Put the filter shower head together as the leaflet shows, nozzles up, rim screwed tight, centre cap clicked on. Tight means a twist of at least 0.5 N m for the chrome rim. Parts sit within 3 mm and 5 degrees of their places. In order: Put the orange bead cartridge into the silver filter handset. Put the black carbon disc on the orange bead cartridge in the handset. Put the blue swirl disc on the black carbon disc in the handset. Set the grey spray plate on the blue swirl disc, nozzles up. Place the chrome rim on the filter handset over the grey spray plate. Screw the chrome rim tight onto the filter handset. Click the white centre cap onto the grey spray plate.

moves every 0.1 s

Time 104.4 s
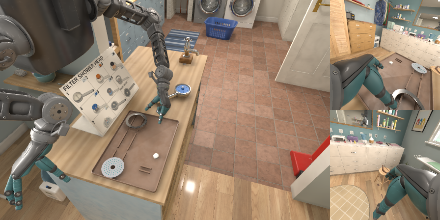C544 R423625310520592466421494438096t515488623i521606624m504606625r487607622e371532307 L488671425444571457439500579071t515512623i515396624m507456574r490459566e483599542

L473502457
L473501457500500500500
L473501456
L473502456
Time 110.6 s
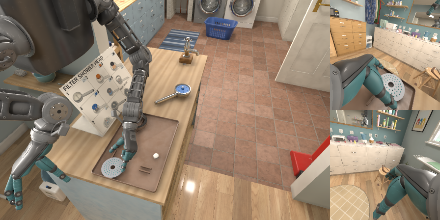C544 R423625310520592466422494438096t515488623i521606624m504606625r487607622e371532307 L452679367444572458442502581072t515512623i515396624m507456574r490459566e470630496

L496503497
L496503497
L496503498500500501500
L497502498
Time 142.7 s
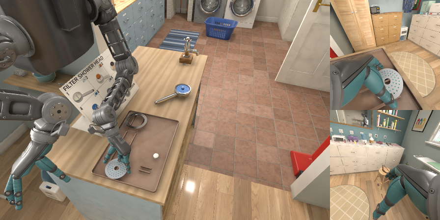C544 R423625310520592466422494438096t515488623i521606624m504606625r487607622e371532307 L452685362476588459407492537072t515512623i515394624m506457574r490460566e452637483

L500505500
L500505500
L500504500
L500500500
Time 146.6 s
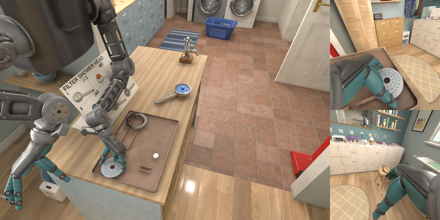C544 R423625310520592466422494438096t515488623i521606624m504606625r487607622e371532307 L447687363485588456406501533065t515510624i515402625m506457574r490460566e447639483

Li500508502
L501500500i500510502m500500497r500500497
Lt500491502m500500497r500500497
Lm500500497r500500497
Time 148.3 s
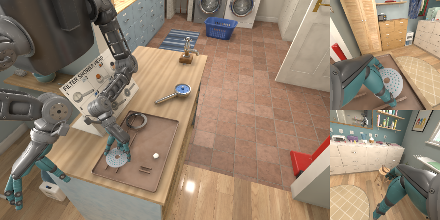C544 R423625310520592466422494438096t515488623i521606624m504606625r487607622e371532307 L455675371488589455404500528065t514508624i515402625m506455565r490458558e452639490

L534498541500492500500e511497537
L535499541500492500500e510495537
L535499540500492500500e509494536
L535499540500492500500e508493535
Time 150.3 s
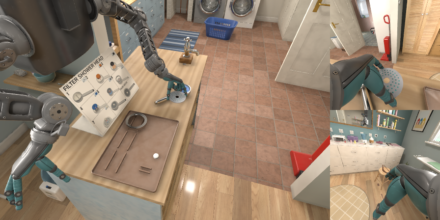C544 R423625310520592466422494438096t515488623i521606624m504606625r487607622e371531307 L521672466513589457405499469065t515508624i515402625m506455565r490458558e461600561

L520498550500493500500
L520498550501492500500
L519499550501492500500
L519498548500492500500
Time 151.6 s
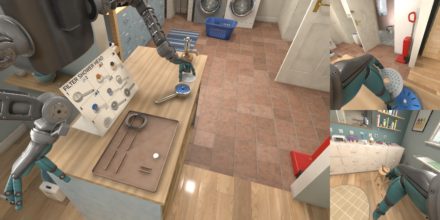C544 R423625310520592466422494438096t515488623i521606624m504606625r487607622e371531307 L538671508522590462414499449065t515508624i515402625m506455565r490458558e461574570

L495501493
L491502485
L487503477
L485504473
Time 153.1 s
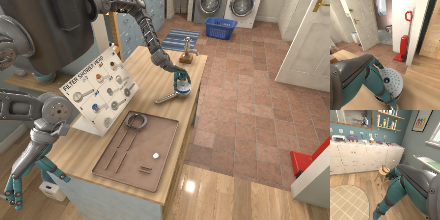C544 R423625310520592466422494438096t515488623i521606624m504606625r487607622e371531307 L529676494522589461414499449065t515508624i515402625m506455565r490458558e460586568

hold
hold
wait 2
L500502500
L500504500
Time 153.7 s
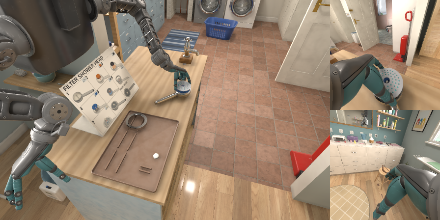C544 R423625310520592466422494438096t515488623i521606624m504606625r487607622e371531307 L530676494522589461414499448065t515508624i515402625m506455565r490458558e460586568

L499505499
L499505499
L499505500
L500504500
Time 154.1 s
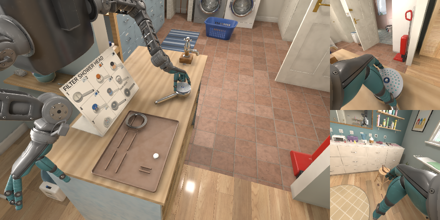C544 R423625310520592466422494438096t515488623i521606624m504606625r487607622e371531307 L529679494522589461414499449065t515508624i515402625m506455565r490458558e459588567

L500504500
L500505500
L499506500
L499499500
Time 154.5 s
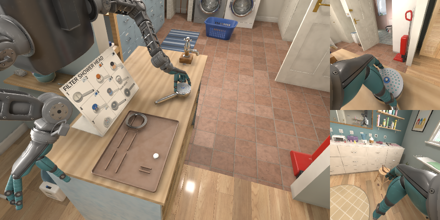C544 R423625310520592466422494438096t515488623i521606624m504606625r487607622e371531307 L530680494523589461414499449065t516509624i515402625m506455565r490458558e459589567

hold
hold
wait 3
Lt500494501i500506501
L499498499t500499500i500501500
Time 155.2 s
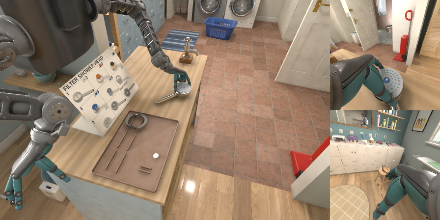C544 R423625310520592466422494438096t515488623i521606624m504606625r487607622e371531307 L530679494522589461414499448065t515508624i515402625m506455565r490458558e459589567

L499497499t500502500i500499500
L500495500t500504499i500497500
L501489501t500503499i500494499m500500501r500500501
L500483499501501500500m500501505r500501504
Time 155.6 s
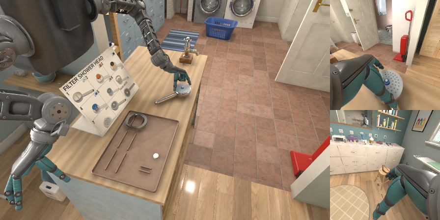C544 R423625310520592466422494438096t515488623i521606624m504606625r487607622e371531307 L529677494522589461414499449070t515512623i515397625m506455565r490458558e460587568

L494480493502504500500m500500506r500501505
L486480485503507500500m500500506r500501505
L478487476504511500500m500500504r500501504
L473495470506515500500m500501503
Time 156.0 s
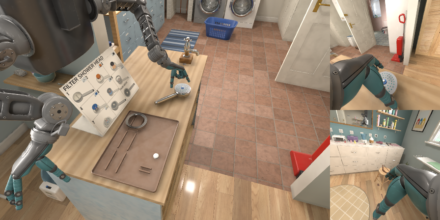C544 R423625310520592466422494438096t515488623i521606624m504606625r487607622e371531307 L524669488519591463409501458072t515513623i515395624m506456572r490460564e460583568

L470501468507516500500r500500502
L470502468506516499500m500500501
L470502468506517499500
L471502468507517500500
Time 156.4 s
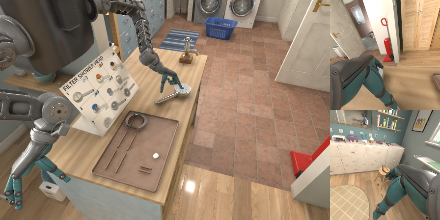C544 R423625310520592466421494438096t515488623i521606624m504606625r487607622e371531307 L510669474511594469402506482072t515513623i515395624m506457574r490460566e459590566

L471502467507516500500
L470502467506516500500e501522488
L470502468506517500500
L471501468506517500500
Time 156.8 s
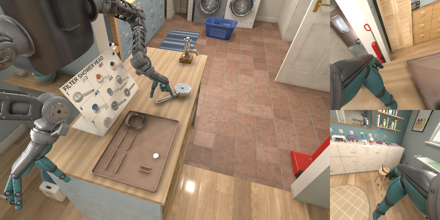C544 R423625310520592466421494438096t515488623i521606624m504606625r487607622e371531307 L497670460505597476400507507072t515513623i515395624m506456574r490460566e459600561

L470502467507517500500
L470502467507516499500
L470502467506516499500
L469502468506516500500e504523476
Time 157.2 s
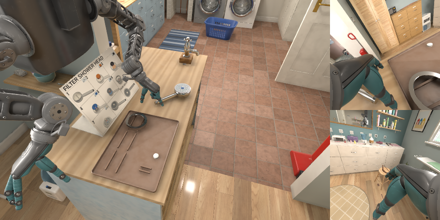C544 R423625310520592466421494438096t515488623i521606624m504606625r487607622e371531307 L486671448502599484404506529072t515513623i515395624m506456574r490460566e459612553

L470503468507517500500
L471504468507517500500
L473508472506515500500
L478512477505513500500
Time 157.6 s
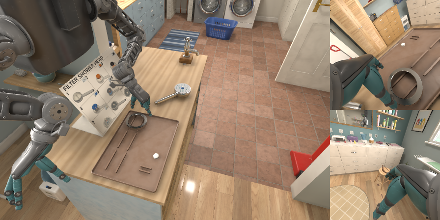C544 R423625310520592466421494438096t515488623i521606624m504606625r487607622e371531307 L471673434500600495416502554072t515513623i515395624m506456574r490460566e460622541

L487516486504510500500
L495515494503507500500
L499509499501504500500
hold
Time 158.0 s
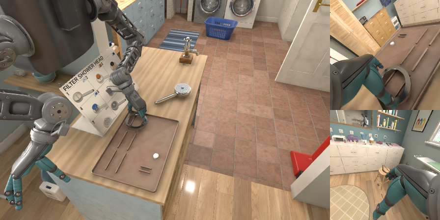C544 R423625310520592466422494438096t515488623i521606624m504606625r487607622e371531307 L468679430500600500423500564072t515513623i515395624m506456574r490460566e460624537

L500501500
hold
hold
Li500498499
Lt500505498i501493497m499497509r500500503
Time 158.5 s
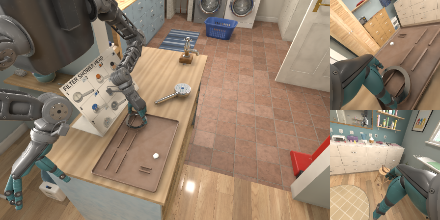C544 R423625310520592466422494438096t515488623i521606624m504606625r487607622e371531307 L468679430500600500423500564072t515513623i515395624m506456574r490460566e460624537

Lt497513493i503484491m498482529r499495523
Lt500519488i505478487m498443540r497462547
Lt499517487i505480485m499421523r496425538
Lt500510491m500439504r498424515
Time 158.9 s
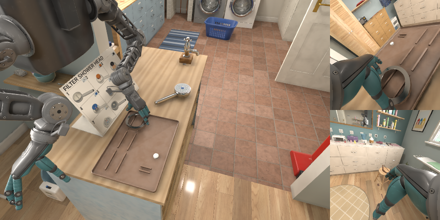C544 R423625310520592466422494438096t515488623i521606624m504606625r487607622e371531307 L468679430500600500423500564096t514531612i520376613m504403617r487423614e460624537

Lt501505494m500470493r501448491
Li500498498m500488495
Lt501501499m500494497r501491494
L499500500t500494506i500510508m500503504r500503503
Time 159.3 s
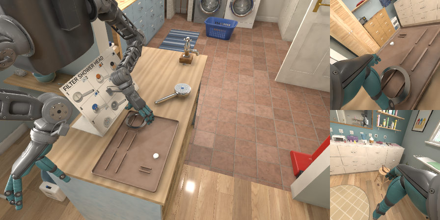C544 R423625310520592466422494438096t515488623i521606624m504606625r487607622e371531307 L468679430500600500423500564096t515536606i521371607m504370609r488371605e460624537

L498502499t500489509m500505504r500509508
L497503497i500505504m500505504r500506506
L497503497t500498502i500503502m500505504r500504504
L497504497m500505504
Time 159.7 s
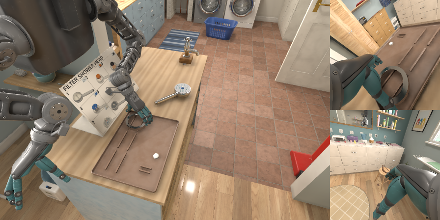C544 R423625310520592466422494438096t515488623i521606624m504606625r487607622e371531307 L467680429500600500423500564096t515526614i521379614m504377614r488378612e459625536

L497505498t500501500r500502501
L497505498t500499501
L498505499t500500499
L498505499t500497502i500503502m500502501
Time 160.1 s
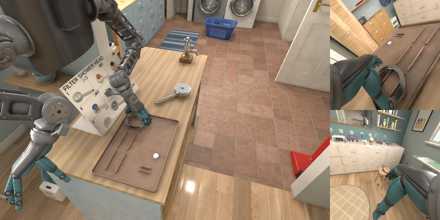C544 R423625310520592466422494438096t515488623i521606624m504606625r487607622e371531307 L466682428500600500423500564096t515527615i521381616m504380617r488380613e458626535

L499505499t500499500i500500501m499500500
L500505500i500499500m500499500e502499499
L500506500m500499500
L500505500
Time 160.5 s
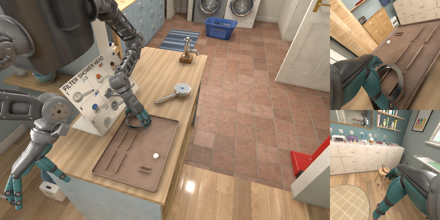C544 R423625310520592466422494438096t515488623i521606624m504606625r487607622e371531307 L465684428500600500423500564096t515525615i521381616m504380617r488380613e458626535

hold
hold
hold
Lt500497503i500506504m500506504r500504503
Lt500496503
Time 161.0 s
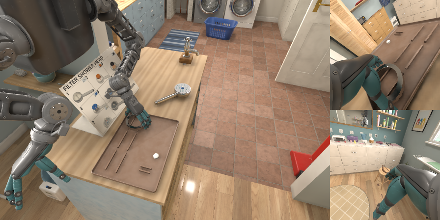C544 R423625310520592466422494438096t515488623i521606624m504606625r487607622e371531307 L465685428500600500423500564096t515525615i521381616m504380618r488380613e458626535

Lt500496503i500507504m500506504r500504503
Lt500497501i500507503m500506503r500505503
Lt500498501i500506503m500506503r500505503
Lt500497502m500506503r500505503
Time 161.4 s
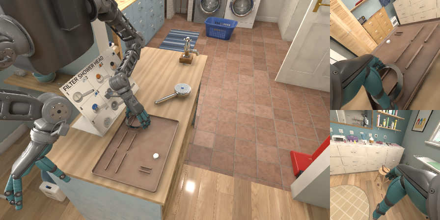C544 R423625310520592466422494438096t515488623i521606624m504606625r487607622e371531307 L465685428500600500423500564096t515520618i521391622m504390623r488387618e458626535

Lt500497502i500503502m500505502r500505503
Lt500495502i500503502m500505501r500505502
Lt500499500i500499500m500505500r500505502
Lt500496501i500502500m500501500r500506501
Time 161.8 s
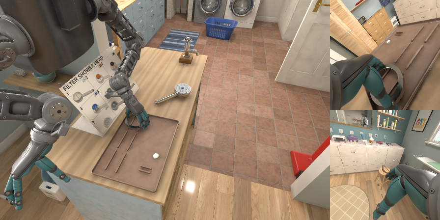C544 R423625310520592466422494438096t515488623i521606624m504606625r487607622e371531307 L465685428500600500423500564096t515518620i521392623m504394625r488393621e458626535

Lt500492503i500506502
Lt500488504i500508503m500502501
L500501501500500500500t500487504m500503501
hold
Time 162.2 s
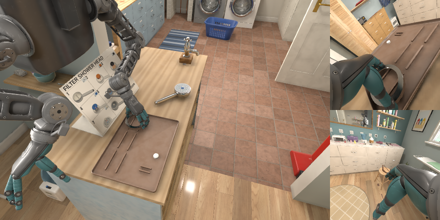C544 R423625310520592466422494438096t515488623i521606624m504606625r487607622e371531307 L465685428500600499423501564096t515517621i521392623m504394625r488398622e458626535

hold
L501490501t499490502m501505500
L503479503500499500500
L513473515500493500500r500502500
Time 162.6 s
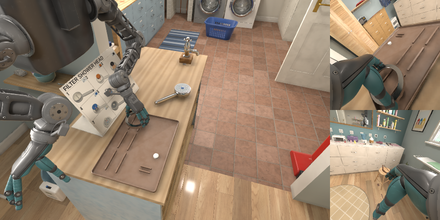C544 R423625310520592466422494438096t515488623i521606624m504606625r487607622e371531307 L465682428500600499423500563096t516515622i522391623m504393625r488397622e459625536

L522474527500487500500
L529483536500484500500e504480525
L532493540500483500500e504477527
L533497542500482500500t498492502i498509503r500503501e502476526
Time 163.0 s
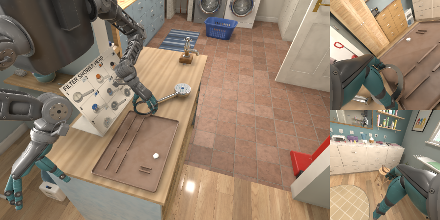C544 R423625310520592466422494438096t515488623i521606624m504606625r487607622e371532307 L476673441500600499412500547096t516515621i522391623m504393625r488397621e460617546

L533497542501482500500e501475524
L534497541501482500500e502474522
L534498541500482500500e502474520
L533498542500483499500e502474518
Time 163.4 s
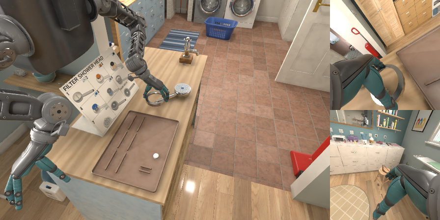C544 R423625310520592466422494438096t515488623i521606624m504606625r487607622e371531307 L490672459499600499402500522096t515516621i521392623m504394625r487398622e461606556

L533498542501483499500
L533497541501482500500
L533497541500482500500
L533497542500482500500
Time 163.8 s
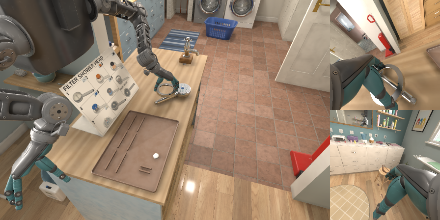C544 R423625310520592466422494438096t515488623i521606624m504606625r487607622e371531307 L505671476500600500400500495096t515516621i521392623m504394625r487398622e462595563

L533498541501483500500t498492502i500509503r501501500
L534498541501483500500
L533497541500483500500
L530497538500483499500
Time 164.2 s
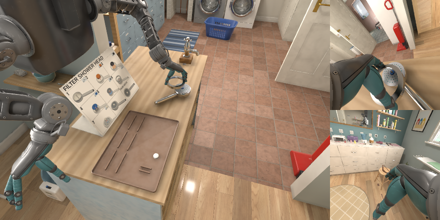C544 R423625310520592466422494438096t515488623i521606624m504606625r487607622e371531307 L519670495499600500405499470096t515516621i522392623m504394625r488398622e462586566

L527498533501485499500
L521499526501489500500
L515498519500492500500
L507499510
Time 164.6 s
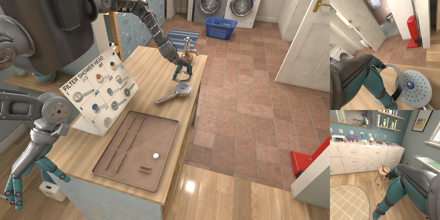C544 R423625310520592466422494438096t515488623i521606624m504606625r487607622e371531307 L530669509499600500413499450096t515516621i522392623m504394625r488398622e463584567

hold
L500500500
hold
Lt500493501i498509502m500506501r500503501
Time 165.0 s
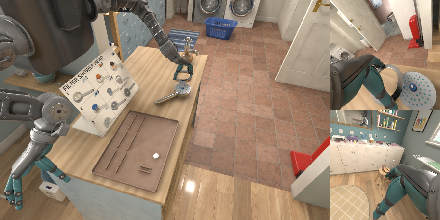C544 R423625310520592466422494438096t515488623i521606624m504606625r487607622e371531307 L531669509500600500414500450096t515516621i522392623m504394625r488398622e463584567

R500501501501501500500
R500504502502502498500
R499509504505504497500
R499514506508506495500e493507498
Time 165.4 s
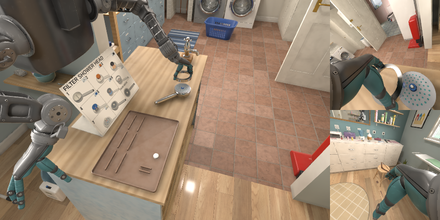C544 R423628311522593470419500442096t515488623i521606624m504606625r487607622e370533307 L531669509500600500414500450096t517516621i520393623m504394625r488398622e463584567

R499518509510509493500e492509498 Lt497493502i500507503r501501500
R500521513512511491500e491514498
R502524517515514490500e488518497
R505526521518517489500e486522496
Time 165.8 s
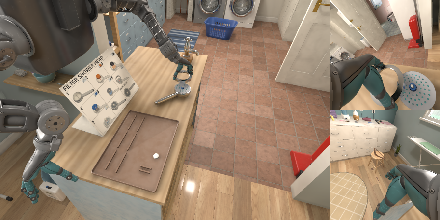C544 R424638318530594483411522460096t515488623i521606624m504606625r487607622e366539305 L531669509500600500414500450096t515517621i521393624m504395625r488398622e463584567

R507528525520519487500e486525498
R511529530522521486500e485528498
R516528535524524486500
R521526539526527486500
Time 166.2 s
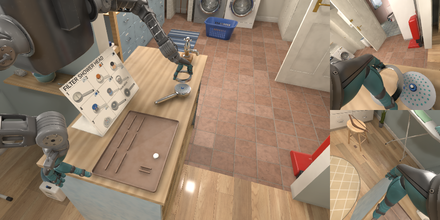C544 R430650332547589501412546504096t515488623i521606624m504606625r487607622e359552304 L531669509500600500414500450096t515517621i521392624m504394625r488398622e463584567

R527523543528530486500
R533518545530532486500
R539513547532534487500e492542504
R543508546534535488500e498544507
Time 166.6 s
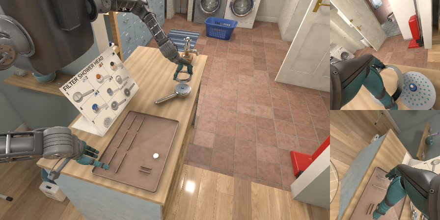C544 R443656350564577509434548558096t515488623i521606624m504606625r488607622e355570305 L531669509500600500414500450096t515516621i521392623m504394625r488398622e463584567

R548503545535536490500e500545508
R550499542537537493500e505547511
R553495540539537496500e509549514
R553493537540536498500e513549517
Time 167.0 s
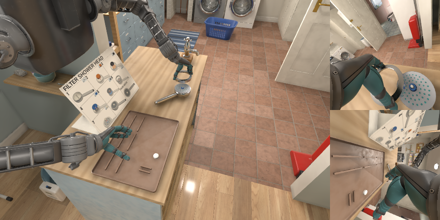C544 R468655370577564508490500599096t515488623i521606624m504606625r488607622e357591310 L531669509500600500414500450096t515516621i521392623m504394625r488398622e463584567

R552492534541535500500e517548520
R551493532542534503500e521547522
R549495533542532506500
R546498534541529509500
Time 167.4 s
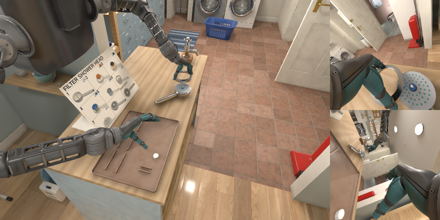C544 R487653383577564508533450580096t515488623i521606624m504606625r488607622e367611319 L531669509500600500414500450096t515516621i521392623m504394625r488398622e463584567

R541501536540527511500
R537504539538525513500
R531507544536523514500e535531535
R526508548533521515500e538525535
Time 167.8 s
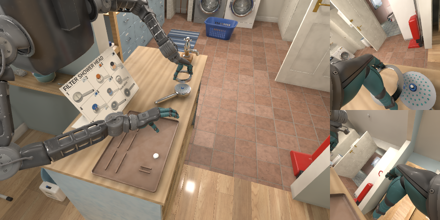C544 R505655402567571521569430517096t515488623i521606624m504606625r488607622e382626332 L531669509500600500414500450096t515516621i521392623m504394625r488398622e463584567

R521509550530518517500e539519535
R515510553527516518500e539514534
R509509554523514517500e538510534
R503508554519513517500e536507533 Lt500492501i498508502m501505501r500502500
